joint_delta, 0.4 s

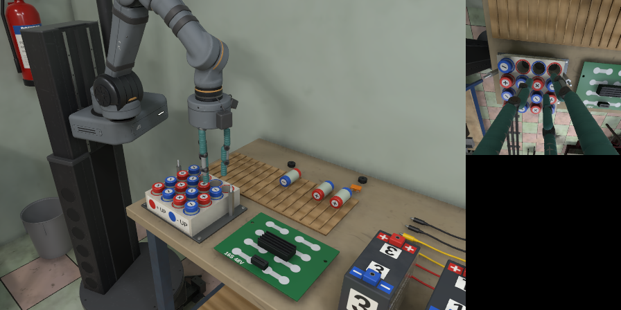R joints 43 -33 16 117 -14 55 37, 475 -161 108, -1 1 -100, 88 47 0, 47. Torso joints 751. Base. Camera 816 -867 563, -33 82 -46, 93 37 0

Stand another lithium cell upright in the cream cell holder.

R495517585320607603253500 B500500500
